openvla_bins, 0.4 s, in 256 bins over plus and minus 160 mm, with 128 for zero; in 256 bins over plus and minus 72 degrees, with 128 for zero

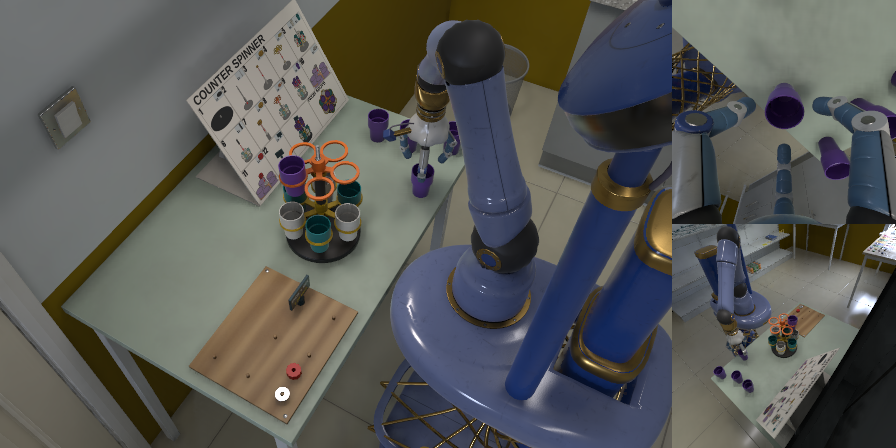R 198 -138 1428, 2 61 79, 20 -78 59, 70, tips 0 -43 147, 38 22 147, -37 22 146. Base. Camera 1156, -2 -61 -79

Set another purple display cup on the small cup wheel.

129 140 144 128 128 128 101 128 133 128 123 125 128 132 125 128 128 128 128
